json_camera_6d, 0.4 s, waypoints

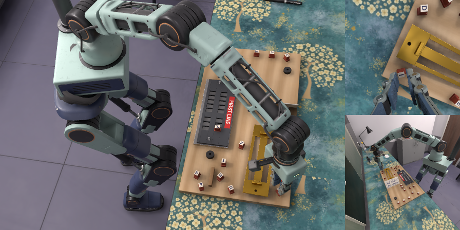R 298 193 1268, 11 53 84, -47 -72 52, 19. Camera 1270, -11 -53 -84
{"arm": {"position": [0.298, 0.193, 1.268], "rotation": [-0.876, 0.452, -0.166, -0.468, -0.716, 0.518], "gripper": 0.019}}

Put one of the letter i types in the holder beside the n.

{"arm": {"position": [0.299, 0.194, 1.269], "rotation": [-0.876, 0.453, -0.166, -0.468, -0.714, 0.520], "gripper": 0.019}}
